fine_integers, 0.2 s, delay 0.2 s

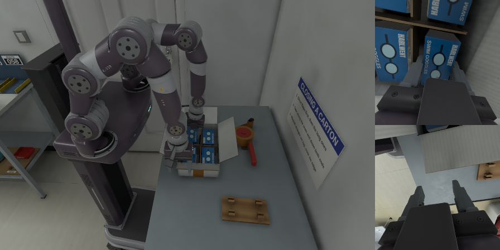R 328 -141 193, -1 0 -100, 99 12 -1, 62. L 315 160 81, -16 -2 -99, -98 -12 16, 57. Base. Camera 480 -647 868, -17 73 -66, 98 19 -4
32795,-14142,19253,-20800,-23517,120,6160,31450,15975,8109,22576,-20028,-1551,5661,0,0,0

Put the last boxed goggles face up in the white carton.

32776,-14142,19257,-20805,-23525,127,6160,31401,15916,7230,23297,-20675,-336,5294,4,1,1
